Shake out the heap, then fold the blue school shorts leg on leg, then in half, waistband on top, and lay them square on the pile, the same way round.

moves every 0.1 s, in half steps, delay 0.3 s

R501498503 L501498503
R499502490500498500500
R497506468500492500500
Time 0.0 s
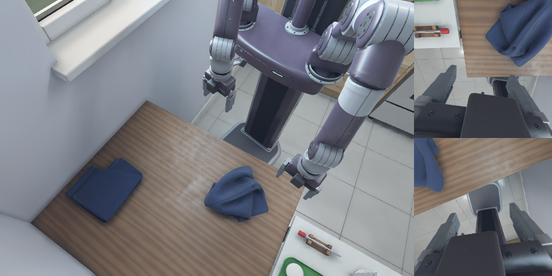C558 R515667396500600500427500568094e525550432 L576681324500600501427500569094e587562356

R495510449500488500500
R496512435500486500500 L499498502
R495514428498482499500
R495516421497480501500
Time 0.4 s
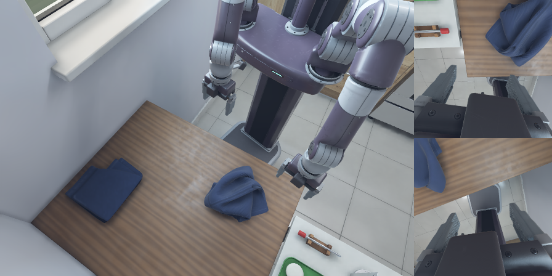C558 R515667391500600500424500566094e525552430 L577681324500600501427500569094e587563356

R493516415497480501500
R493518411499480502500
R493518411500480500500
R492518413498480499500
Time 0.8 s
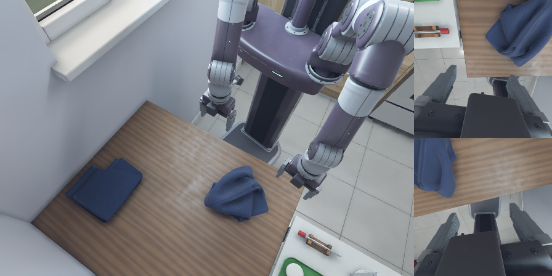C558 R514671375500600500417500555094e524560421 L576681324500600501427500569094e587562356

R494516418497480501500
R494514425497482501500
R496512435497486501500
R494508446497488501500
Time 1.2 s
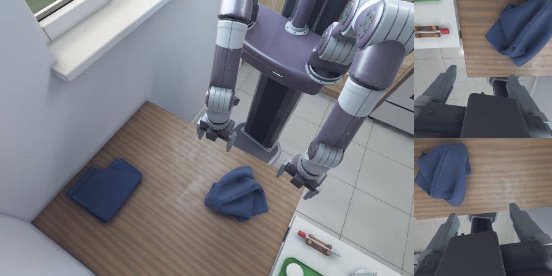C558 R513675356500600501409500542094e523572410 L576681324500600501427500569094e587562357

R496506463497490501500
R498504483
hold
hold
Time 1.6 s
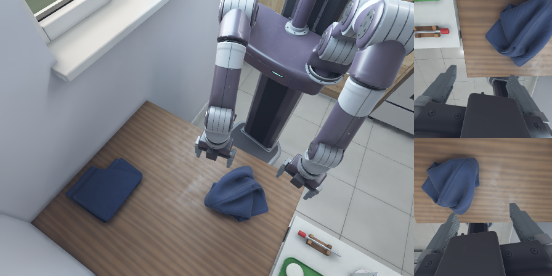C558 R512677343500600501405500533094e523585403 L576681324500600501427500569094e587562357

hold
hold
hold
R500496504
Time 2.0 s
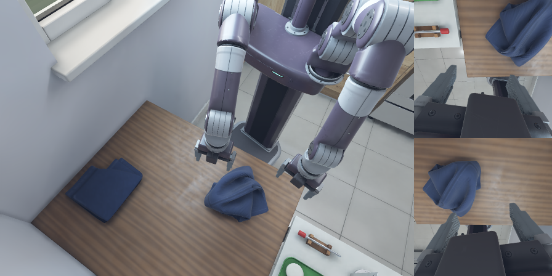C558 R512678341500600500405500531094e523588402 L576681324500600501427500569094e587562357

hold
hold
hold
L489522496500510500495
L476544486500520500490
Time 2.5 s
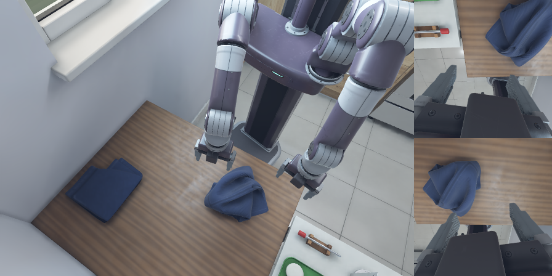C558 R512678341500600500405500531094e523588402 L576681324500600501427500569094e587562357

L470554483500524500500
L472552484497524501486
L474552485497524501500
L476550489497524501489
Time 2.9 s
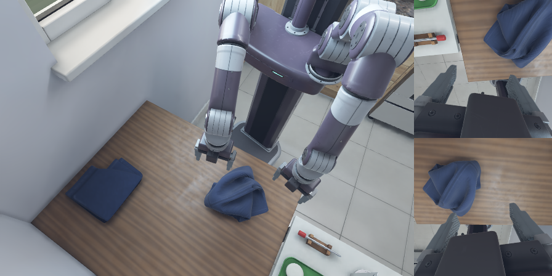C558 R512678341500600500405500531094e523588402 L573687322500600501434499575094e585567354

L478548490499522502500
L480546491499522502495
L484546491498524499500
L487544495498524499495
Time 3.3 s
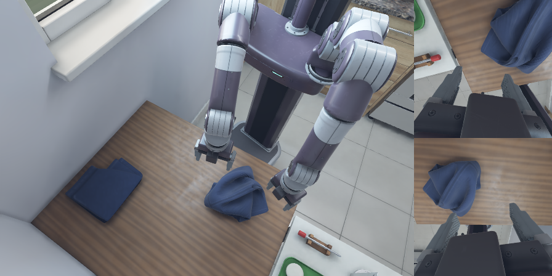C558 R512678341500600500405500531094e523587402 L568698318500600500448500585075e580577348

L489544499499524502500
L492542498499522502500
L496542500497514501500
L496540502
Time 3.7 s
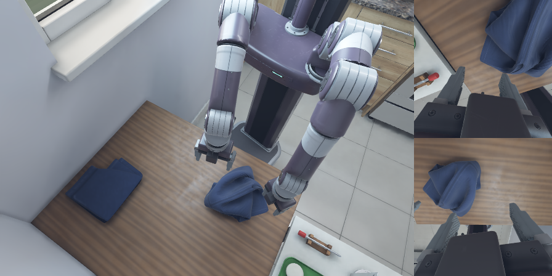C558 R512678341500600500405500531094e523587402 L565710316500600501465499594065e576589344

L498538503
L499538502
L499538502
L498536503
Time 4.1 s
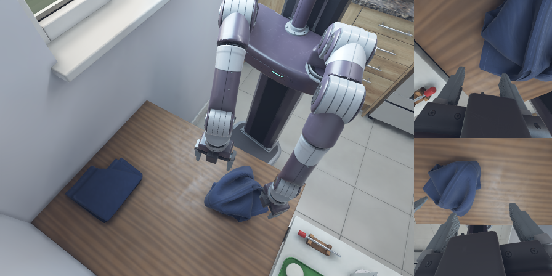C558 R512678341500600500405500531094e523587402 L564718316500600500471500596065e575596343

L498534503
L499532502500500500500
L499518502
hold
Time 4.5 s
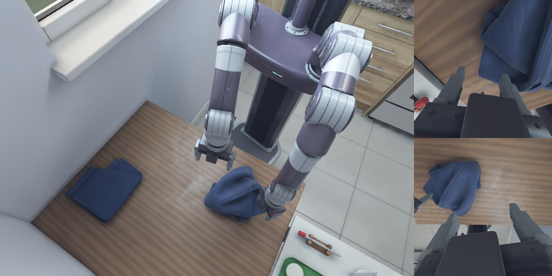C558 R512678341500600500405500531094e523587402 L563727316500600500471500596065e574606342

L501498503
hold
hold
hold
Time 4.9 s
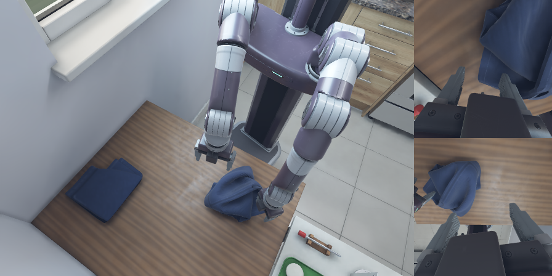C558 R512678341500600500405500531094e523587402 L563730315500600500471500596065e574608341

L500496504
L500494504
hold
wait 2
L501504503
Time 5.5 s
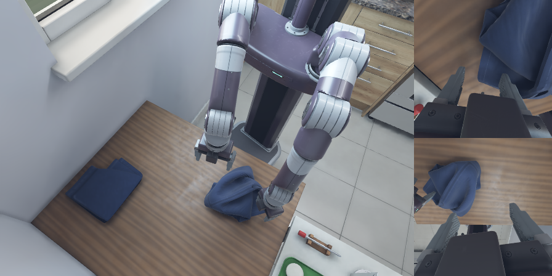C558 R512678341500600500405500531094e523587402 L563730316500600500471500596065e574608341

L501508503
L501512503
L499514502
L499514502
L501512503
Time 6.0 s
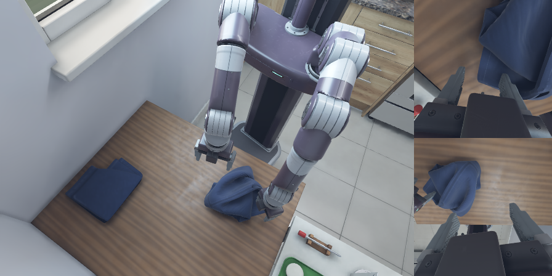C558 R512678341500600500405500531094e523587402 L563731316500600500471500596065e574609341

hold
hold
hold
L499504502
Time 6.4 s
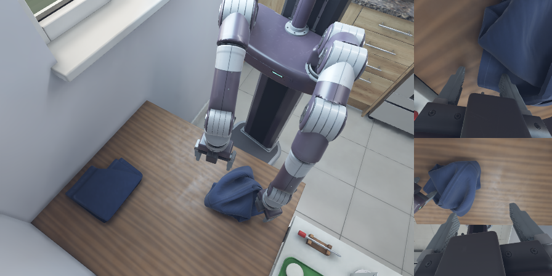C558 R512678341500600500405500531094e523587402 L563734316500600500471500596065e574612341

L499506502
hold
L501506503
hold
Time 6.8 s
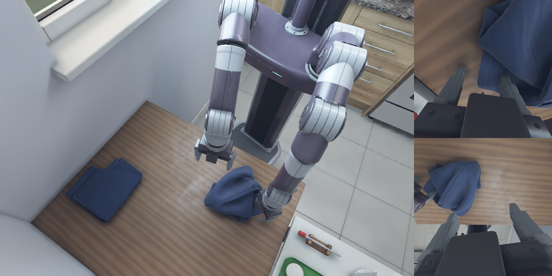C558 R512678341500600500405500531094e523587402 L563734316500600500471500596065e574613341

hold
L501504503498500499493
hold
hold
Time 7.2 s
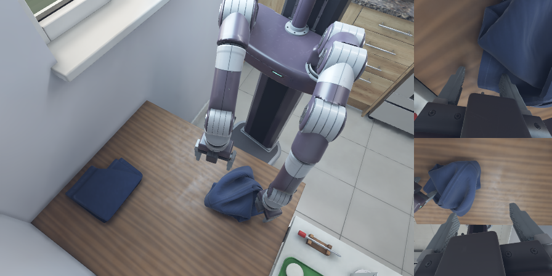C558 R512678341500600500405500531094e523588402 L563734316500600501471499596065e574613341

hold
L502504501497500501493
hold
hold
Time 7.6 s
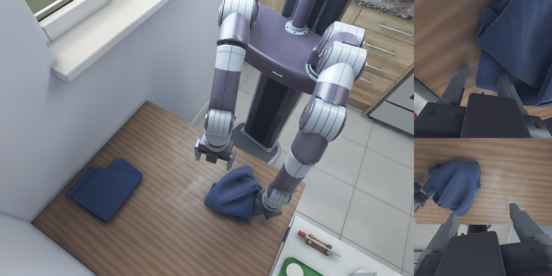C558 R512678341500600500405500531094e523588402 L563734316500600501471499596058e574613341

hold
L501504503498500499492
hold
hold
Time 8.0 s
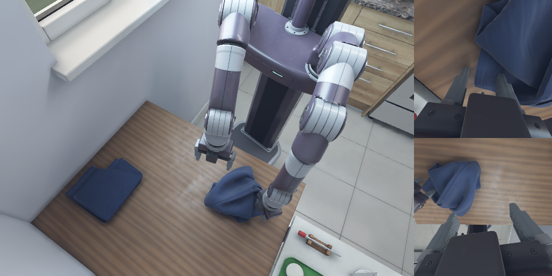C558 R512678341500600500405500531094e523588402 L563734316499600501471499596051e574613341

hold
L502504501498500499493
hold
hold
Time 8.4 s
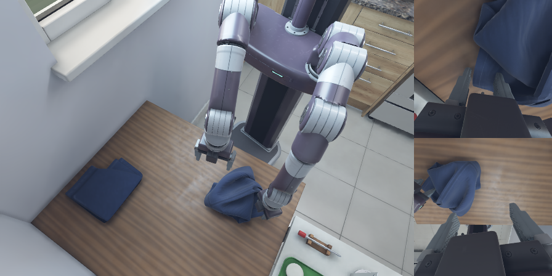C558 R512678341500600500405500531094e523588402 L563734316499600501471499596043e574613341

L502504501498500499497
L501504503498500499492
hold
hold
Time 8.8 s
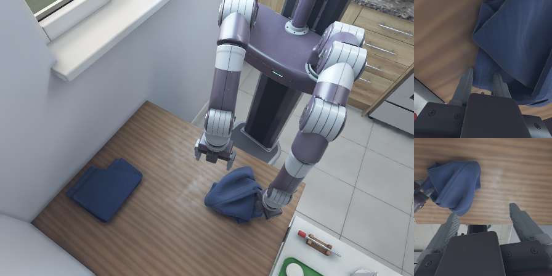C558 R512678341500600500405500531094e523588402 L563734316500600501471499596034e574613341

hold
L502504501498500499492
hold
hold
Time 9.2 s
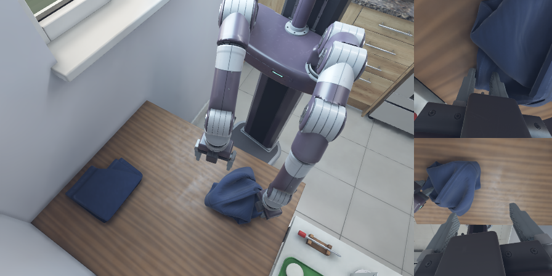C558 R512678341500600500405500531094e523588402 L563734316500600501471499596029e574613341

hold
L501504503498500499493
hold
hold
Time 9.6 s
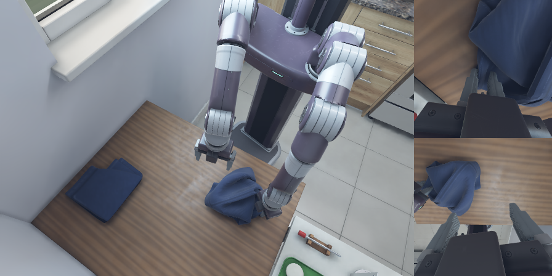C558 R512678341500600500405500531094e523588402 L563734316500600501471499596021e574613341

hold
L501504503499500502494
hold
L502504501
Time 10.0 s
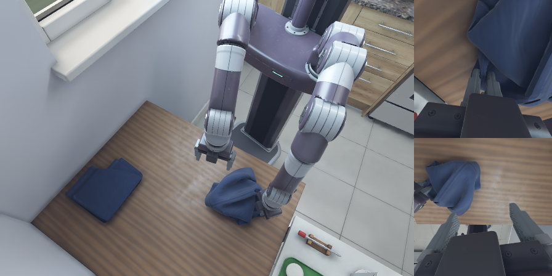C558 R512678341500600500405500531094e523588402 L563734316500600500471500596014e574613341

hold
L502504501498500499495
hold
L501504503
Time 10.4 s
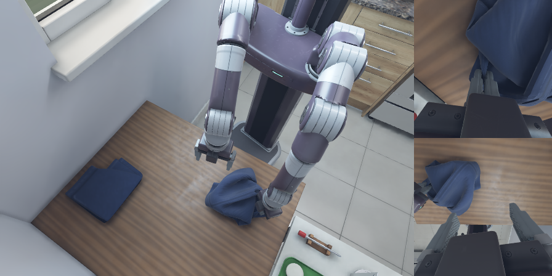C558 R512678341500600500405500531094e523588402 L563734316499600500471499596008e574613341

hold
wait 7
R495496513496498500500 L498482503
R489492524493494500500 L497460505
R482488531488492500500 L494446506
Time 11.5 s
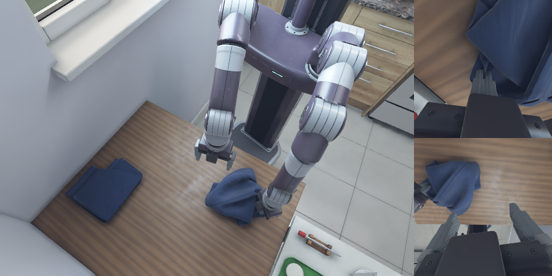C558 R512678341500600500405500531094e523588402 L563734316500600500471500596003e574613341

R481488537487492502500 L493444508
R480488539486492501500 L493442508
R477486540486490501500 L494442506
R475486543486490501500 L493444505
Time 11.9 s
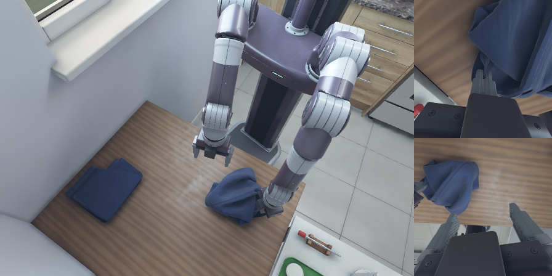C558 R509677346500600494404501527094e521578407 L563727316500600499471501596002e574603342

R473486547486488501500 L492444507
R472486549483488502500 L492442507
R471484550481488501500 L492442507
R471484550481488501500 L492442507
